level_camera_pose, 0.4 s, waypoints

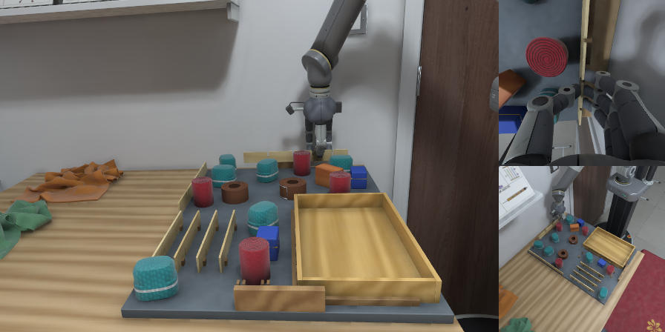R 203 342 1161, 2 99 12, 9 -12 99, 0, tips 0 -12 175, 30 9 178, 0 9 177, -30 9 178. Camera 423, -2 31 95, 100 6 0
R551586540502599512509488599000t500500500i500500500m500500500r500500500

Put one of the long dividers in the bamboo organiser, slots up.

R550569532501599512502488599000t500527484i500485493m500486493r500484493
